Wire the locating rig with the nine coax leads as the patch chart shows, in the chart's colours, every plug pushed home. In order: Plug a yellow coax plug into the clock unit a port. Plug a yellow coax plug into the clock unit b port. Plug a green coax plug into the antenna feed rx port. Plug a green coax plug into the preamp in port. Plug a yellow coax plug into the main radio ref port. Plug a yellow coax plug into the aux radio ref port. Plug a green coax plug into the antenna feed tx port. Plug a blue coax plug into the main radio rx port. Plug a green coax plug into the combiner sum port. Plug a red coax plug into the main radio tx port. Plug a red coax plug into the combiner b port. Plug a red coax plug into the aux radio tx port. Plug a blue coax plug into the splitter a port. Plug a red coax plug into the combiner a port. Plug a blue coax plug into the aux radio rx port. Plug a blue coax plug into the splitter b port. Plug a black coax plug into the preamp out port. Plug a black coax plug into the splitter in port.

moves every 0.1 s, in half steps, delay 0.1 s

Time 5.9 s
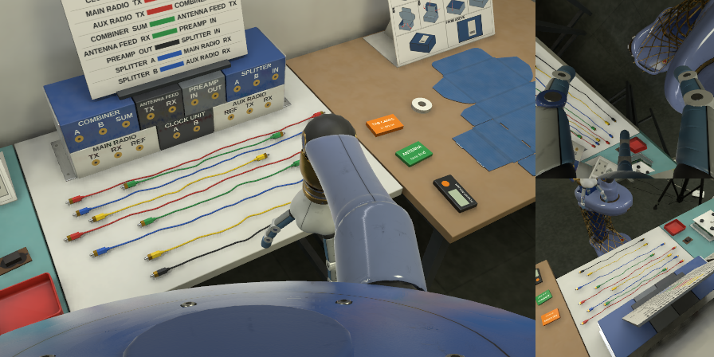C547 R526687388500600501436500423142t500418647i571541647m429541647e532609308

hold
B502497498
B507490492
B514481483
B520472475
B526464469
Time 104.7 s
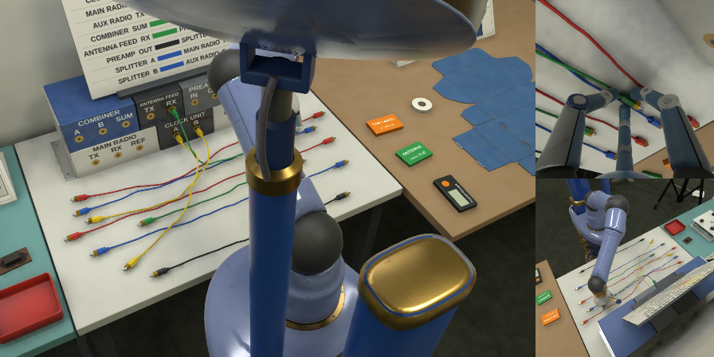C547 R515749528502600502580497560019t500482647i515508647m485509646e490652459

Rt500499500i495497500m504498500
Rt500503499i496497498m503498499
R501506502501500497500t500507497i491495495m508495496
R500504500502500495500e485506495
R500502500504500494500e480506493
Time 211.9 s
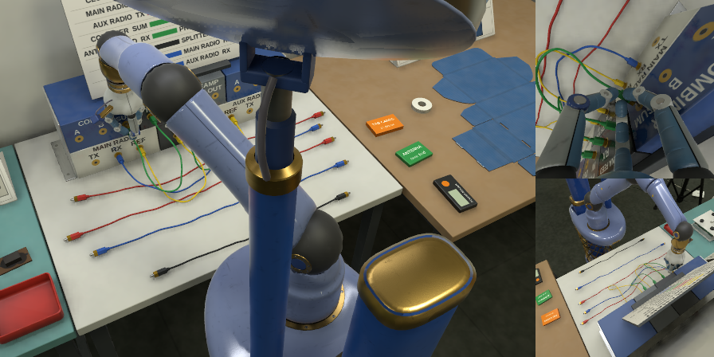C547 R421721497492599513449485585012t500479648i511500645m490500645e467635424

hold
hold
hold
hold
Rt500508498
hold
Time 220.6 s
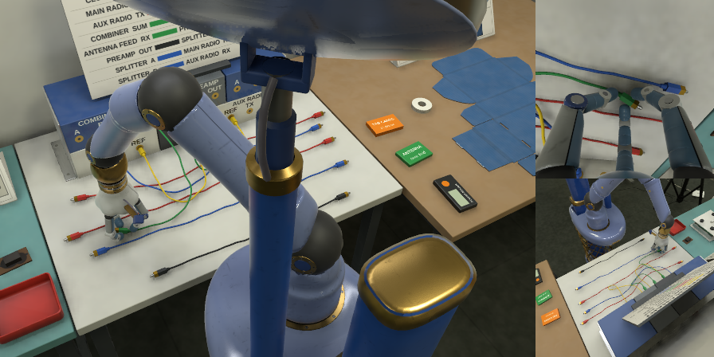C547 R423749444497600499402496479019t500481646i515509647m486508647e469628411

R504502500i499499499m501499499
R504502500t500504499i492495496m507496496
Rt500509497i486492492m514492492
Rt500511495i482490490m517490490
Rt500506497i489495494m511494494
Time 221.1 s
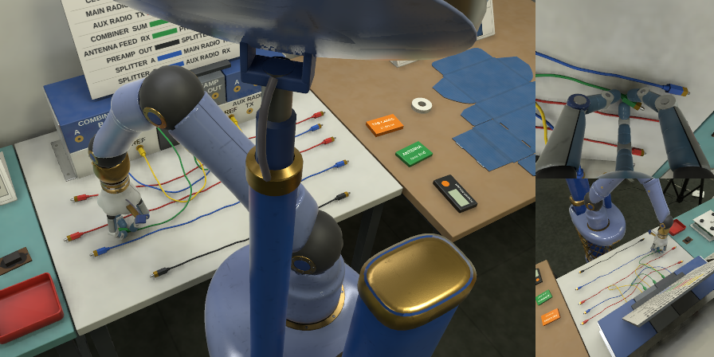C547 R424749444496600499402496479010t500487644i512505645m489505645e470627411

R502502499500500504500t500498501i494499498m506499498
R503502501498500507500
R503500501497500510500
R503500501497500510500
R502500499498500511500
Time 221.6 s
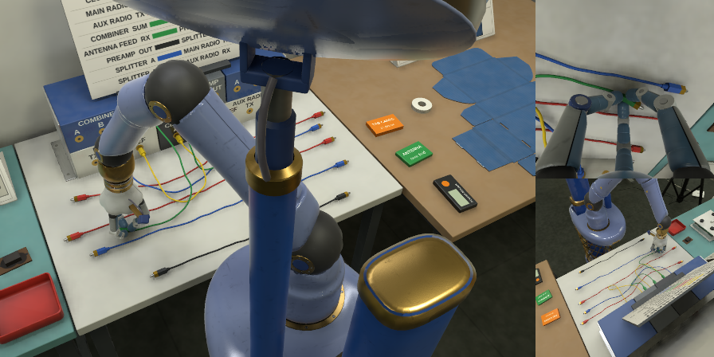C547 R424749444490599498403490479008t500488644i512504646m489504645e473626414

R502500499498500511500
R502500499497500510500
R503500501497500510500
R502498499497500510500
hold
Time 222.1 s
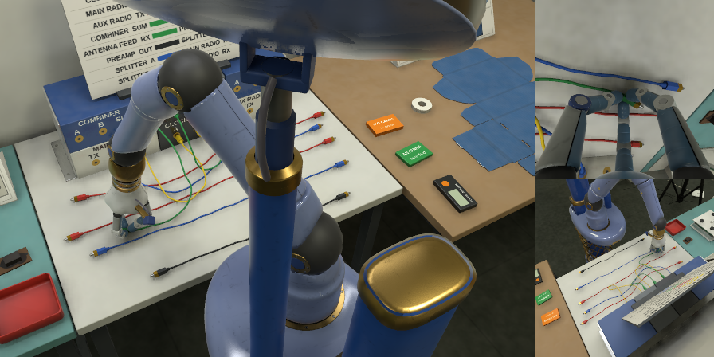C547 R424749444481598496404481479007t500488644i511504645m490504645e476624417

R500498500
R500496500t500501500i493498497m507498497
R500488500i492498496m508498496
R501480502t500503499i491497495m509497495
R502470506500508500500t500503499i490497495m510497495
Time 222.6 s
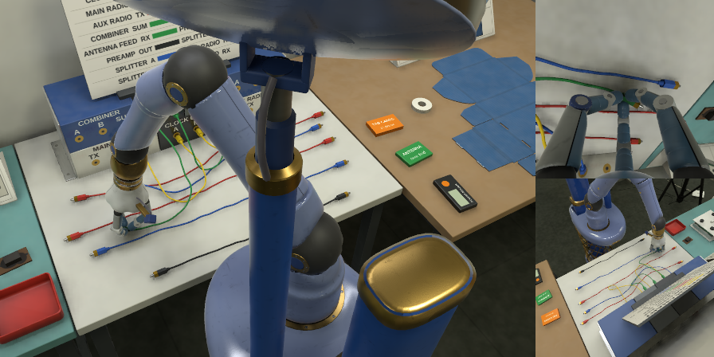C547 R424746444480598495404479479006t500489644i511503645m490503645e479622417

R502460512500518500500
R506458521501526497500e510484470
R508458531500534496500e504488473
R509464539500538496500t500503498i489496494m511496494e502492482
R510468548500538496500t500504497i487496493m513496493e500496489
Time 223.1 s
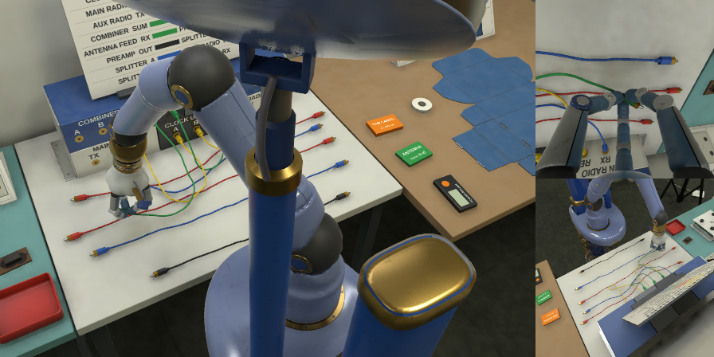C547 R426737449481598500402481501006t500489644i511503645m490503645e481619412

R509472550500538496500t500503498i489497494m511497494
R504472550500536496500t500502499i490497495m510497495
R502472549499536496500
R502472549499538496500
R500472549500538496500
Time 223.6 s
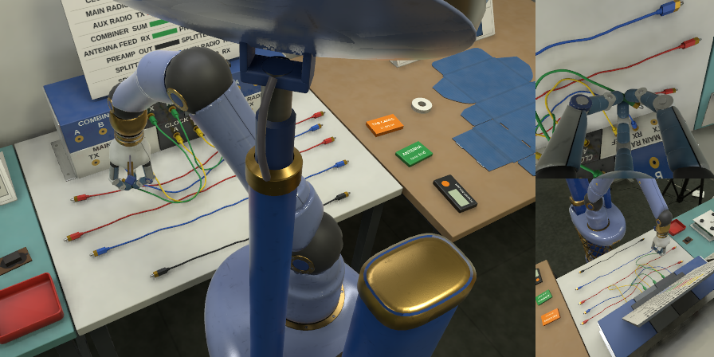C547 R428728464486599505409485539006t500489644i511503645m490503645e480620411

R496474551501538497500
R492478552499538498500
R493480554499538496500
R489484554499536496500
R484488553499536498500
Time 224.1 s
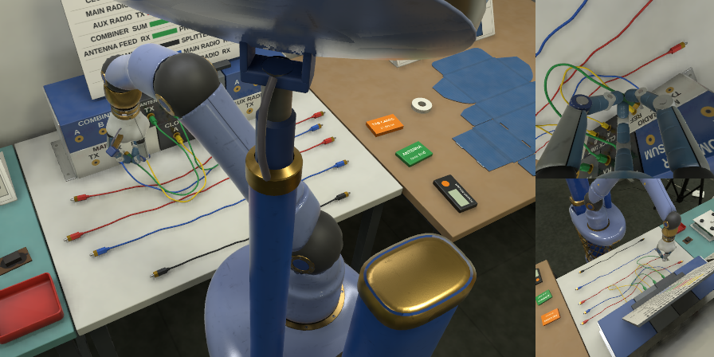C547 R426723477491599507426489566006t500489644i511503645m490503645e475624414

R482494552499536498500t500503499i489497495m511497495
R482498548497534499500t500505498i488496494m513496494
R483500539498526501500t500506497i486495492m514495492
R487500527500518500500m515495491
R492500514500510500500t500504497i488496493m512496493
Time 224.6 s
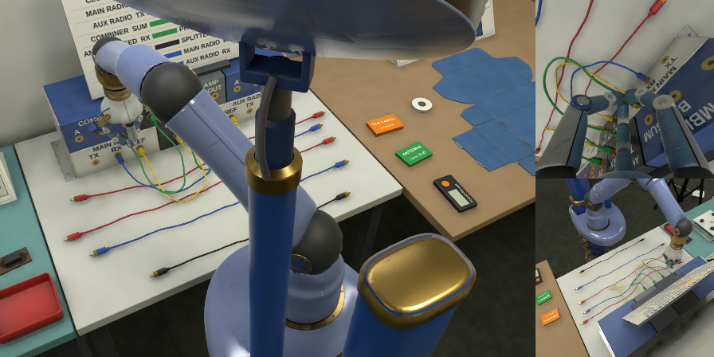C547 R421721490496600507449492586005t500489644i510503645m490502645e467634422

Rt500502499i490497495m510498495
hold
Rt500503499i490498495
hold
hold
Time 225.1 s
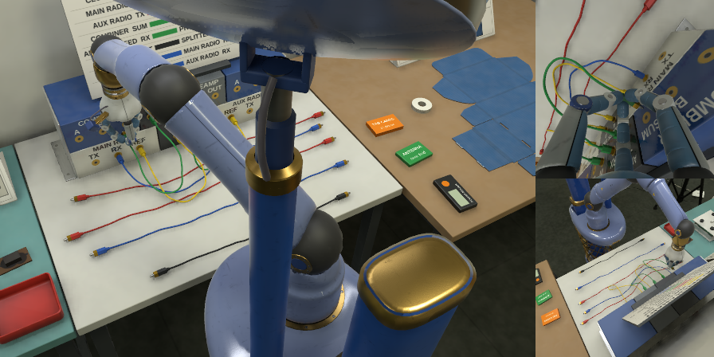C547 R421722490495600507450492586006t500489644i511503645m490502645e467635422

hold
R510502477500484500500e505484481
R519504454500468500500
R521504443499462498500t500503498i489497495
R517508444499462498500t500505497i488496493m512496493
R511512444499462498500t500506496i486495492m514496492
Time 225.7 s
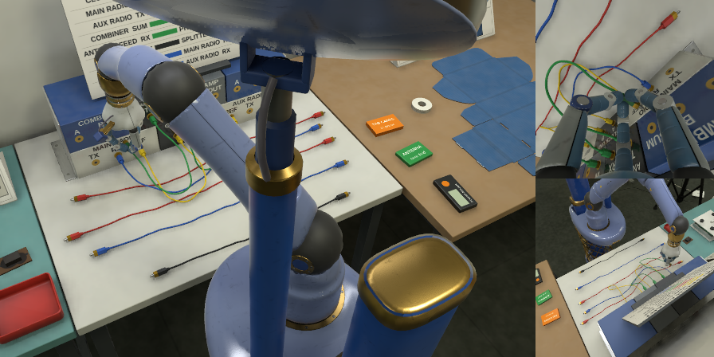C547 R424722482494600506435491575006t500489644i511503645m490502645e470629417

R508512443499462498500i485495492m515495492
R504516445497462499500t500506497m515495491
R502518445497462499500
R499522447499462498500t500504498i488496493m512496493
R497522448499462498500t500503498i489497494m511497494
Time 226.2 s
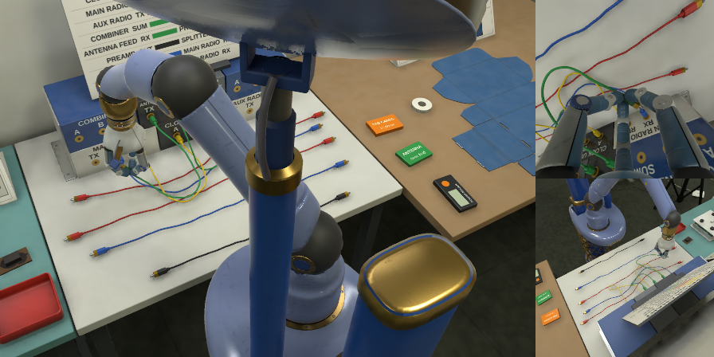C547 R426727467493600504412492547005t500489644i510503645m490502645e475623412

R497524448497462499500t500502499i490497495m510498495
R496526450497462499500
R492530452499462498500
R491532454499462498500i490498495
R492536456499462498500
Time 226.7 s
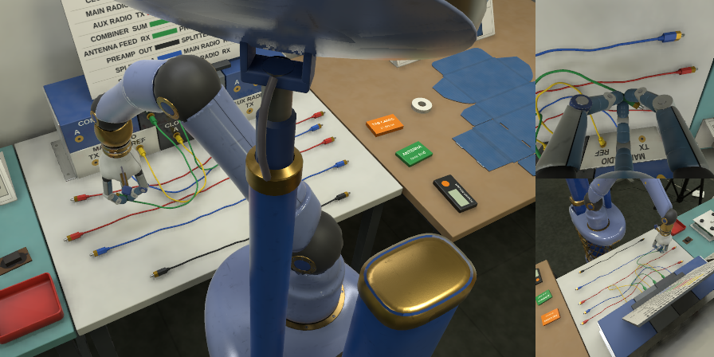C547 R424735452494600501401494509006t500489644i510503645m490502645e475622410

R494540464499462498500
R496540474499468498500e483514500
R496536484500476500500
R497528493500486500500
R501524497
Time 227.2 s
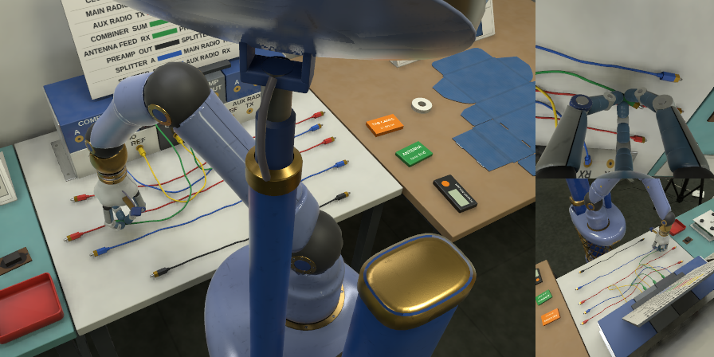C547 R423744445495600500402495482006t500489644i510503645m490502645e472625410

R500518500
R500514500
hold
hold
hold
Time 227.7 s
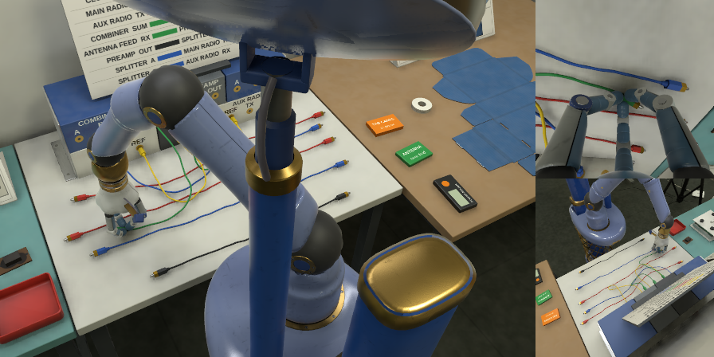C547 R423749444495600499402495480006t500489644i510503645m490502645e470627411

R500500500t500502499i493498496m507498496
Rt500501500i498500499m502499499
Rt500499500i501500500m499500500
Rt500498500i501501500m499501500
Rt500497500i502501500m498501500
Rt500497500i502502500m498502500
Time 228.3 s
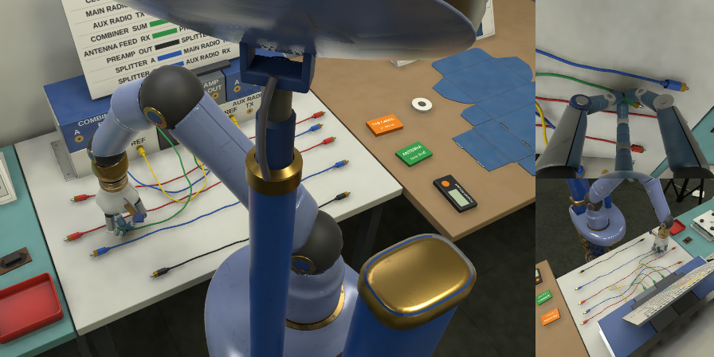C547 R423749444495600499402495480008t500488644i512503645m489503645e470627411

Rt500496500i503502500m497502500
Ri504503500m496503500
Rt500497502i504504501m496504501
Rt500497502i503504501m497504501
Ri502503501m498504501
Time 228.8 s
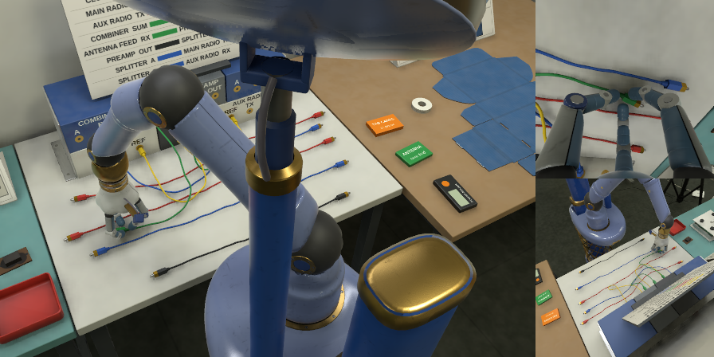C547 R423749444495600499402495480019t500482645i516507646m484507646e470627411

Rt500498501i501502501
R500496500
R500490500
R501484502
R501482502
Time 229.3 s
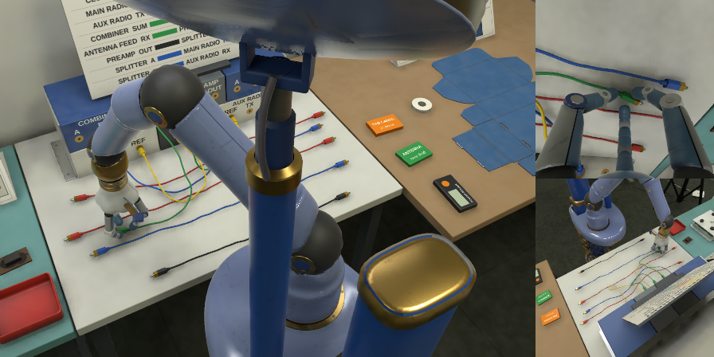C547 R423748444495600499402495480024t500480646i518510647m483510646e470627411

R500482500
hold
hold
hold
hold
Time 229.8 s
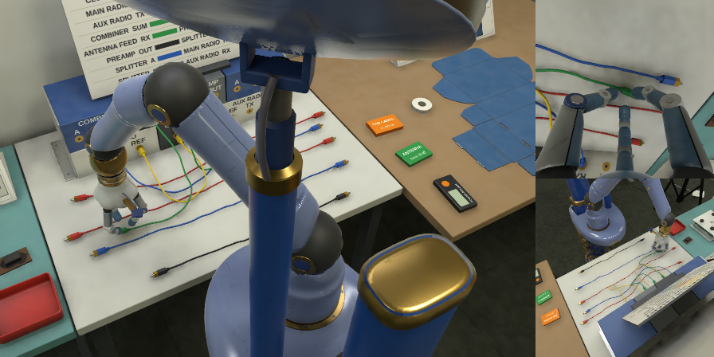C547 R423745444495600499402495480024t500480646i518510647m483510646e472625410

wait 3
R502508499500494500500
R504518499499490498500
R504520499
R502518499
R500512500
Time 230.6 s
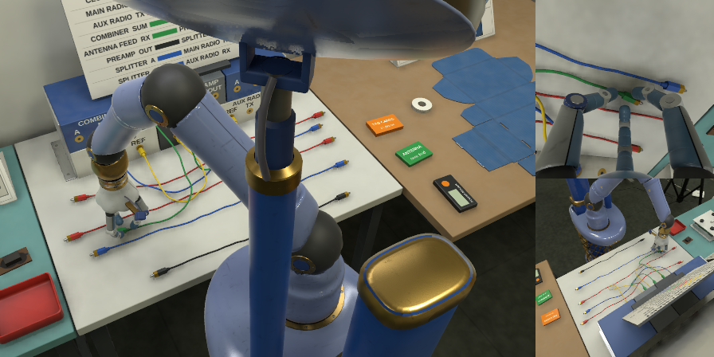C547 R423748444496600499403496475024t500480646i518510647m483510646e471627412

R500506500
hold
Rt500499501
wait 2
Rt500504501i495498500m504498501
R500504500500498500500t500504500m504498500
Rt500505500i495497500m505497500
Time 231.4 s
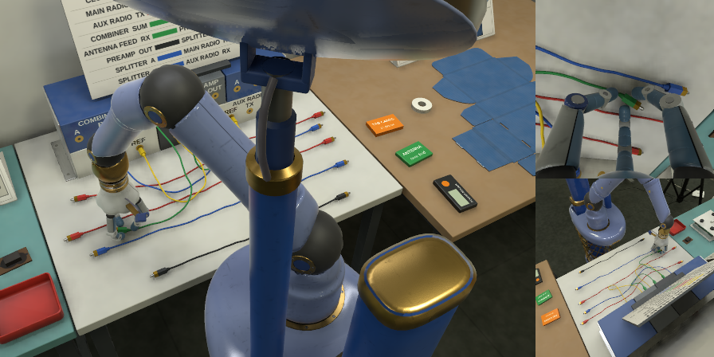C547 R423749444496600499403496476023t500481647i517509647m483510647e470628412

R498504501t500500499i495497500m505497500
Rt500502499i498499499m501499499
Rt500506498i494497497m506497497
R498504501t500508497i492496495m508496495
Rm508496496
